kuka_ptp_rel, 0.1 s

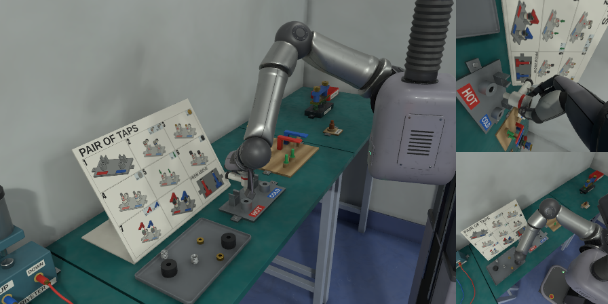R joints 121 -5 45 104 -89 -91 97, 429 -57 121, -23 -67 -71, 95 -32 0, 13, tips 13 22 104, 13 56 105, 6 38 53, -8 36 47. Torso joints 768. Base. Camera 228 861 639, 23 -87 -43, -97 -25 -3

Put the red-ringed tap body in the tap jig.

PTP_REL {A1 -0.85, A2 -0.58, A3 -0.59, A4 -0.42, A5 -0.26, A6 0.45, A7 0.59}
GRIP(0.0)
